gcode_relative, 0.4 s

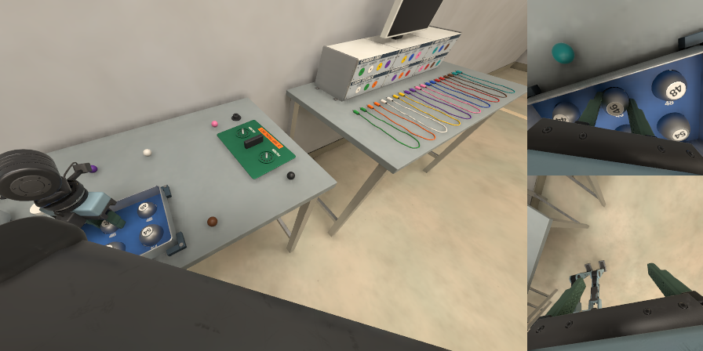R 410 -402 1150, 0 0 -100, 0 -100 0, 110. L 283 466 841, 1 0 -100, 24 -97 0, 44. Base. Camera 194 19 1288, 61 15 -78, 25 -97 0

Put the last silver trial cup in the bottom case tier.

T2 G91 G1 X-2.9 Y-0.9 Z-0.9 A0.0 B0.0 C0.0 S33.8
